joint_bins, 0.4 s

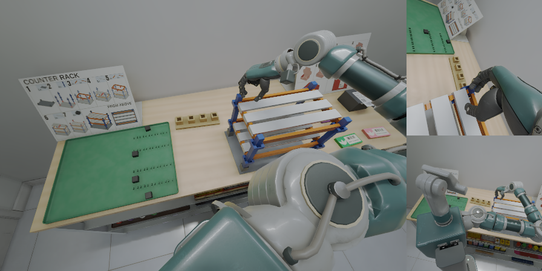R joints 100 122 -94 120 99 -60 -19, 316 -460 1168, 1 0 -100, 97 25 1, 31, tips 15 24 124, 24 70 125, 6 70 125, -10 40 66, -22 39 60. Torso joints 858. Base. Head -41 57. Camera 103 -52 1567, 41 -35 -84, -66 -76 0

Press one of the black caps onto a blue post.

122 113 104 165 106 155 147 83 128 128 128 128 128 128 128 128 128 128 128 128 128 128 128 128 128 128 128 128 128
